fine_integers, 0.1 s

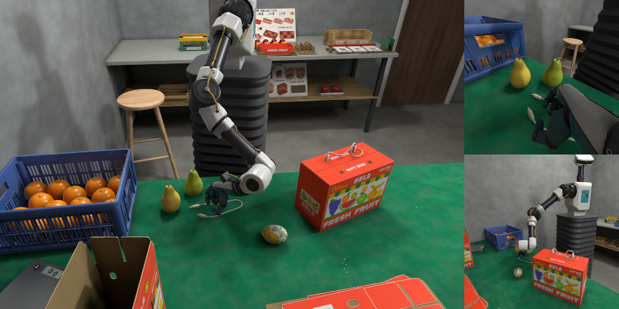R -9 -604 30, -42 -32 -85, -60 80 0, 13, tips 17 27 107, 18 67 108, 7 44 75, -10 40 66, -21 39 60. Base. Camera 188 -1394 781, -13 83 -55, 99 15 0
-864,-60359,3017,8305,-24666,2333,1332,1704,2697,10675,1757,6687,10752,662,4370,7452,-980,4035,6583,-2118,3936,5977,0,0,0

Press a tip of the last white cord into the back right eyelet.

-2350,-61676,1471,8008,-24890,2230,1325,1697,2719,10673,1758,6692,10748,662,4372,7463,-984,4051,6585,-2063,3938,5910,2,0,0
